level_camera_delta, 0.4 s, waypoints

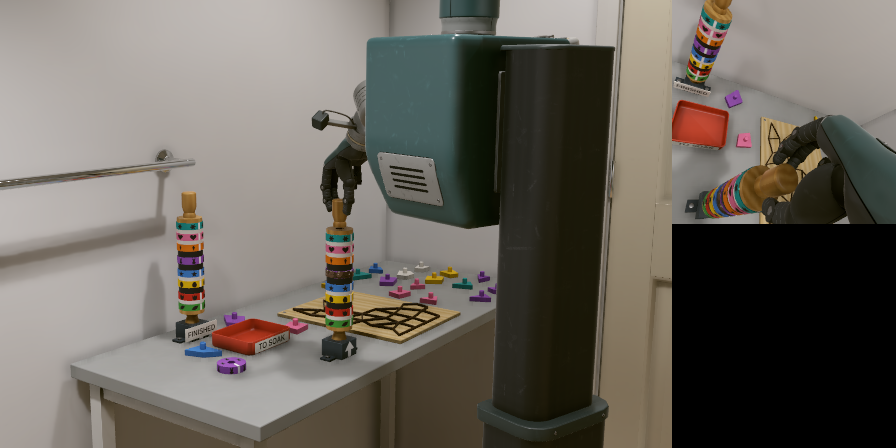R 9 259 1593, 1 100 -1, -47 1 88, 34, tips 15 22 125, 24 71 126, 6 71 125, -10 40 66, -21 39 60. Base. Camera 557, 0 18 98, 100 0 0

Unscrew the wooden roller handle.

R499499501502609500499t501500500m500500500r500500499l500501500 B500500500
